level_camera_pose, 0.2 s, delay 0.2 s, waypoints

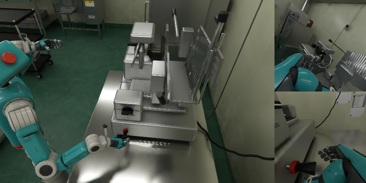R -70 776 515, 30 57 76, 92 4 -39, 48, tips 10 2 82, 14 60 83, 3 60 83, -8 60 80, -19 61 71. L -376 413 762, 92 8 -38, -38 1 -92, 63, tips 10 8 81, 14 -69 82, 3 -70 83, -8 -70 80, -19 -69 68. Camera 900, 0 67 74, 100 0 0
R482694379530557576592504461048t500500500i500500500m500500500r500500500l500500500 L406603440592508462462501408063t500500500i500500500m500500500r500500500l500500500

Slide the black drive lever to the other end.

R484699384529559575592503462048 L406604441592508462462501408063
